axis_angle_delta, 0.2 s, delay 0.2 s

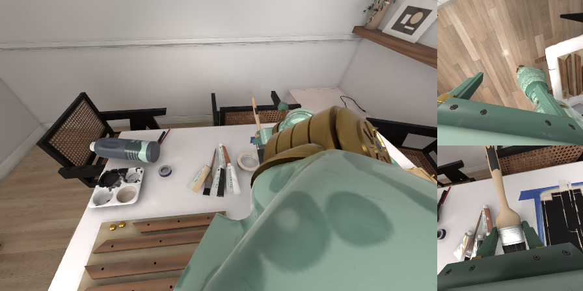R 191 -570 905, 47 -39 -79, -72 -69 -9, 50. L 385 432 1182, 0 0 -100, 0 -100 0, 110. Base. Head -62 45. Camera 109 -71 1363, 33 -62 -71, -88 -47 0

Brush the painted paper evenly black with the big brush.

right position: -9.5 -3.1 -1.1; rotation: -0.04 0.43 -0.90 6.1; gripper: 4.0
base: 0.0 0.0 0.0
head: 0.1 0.0
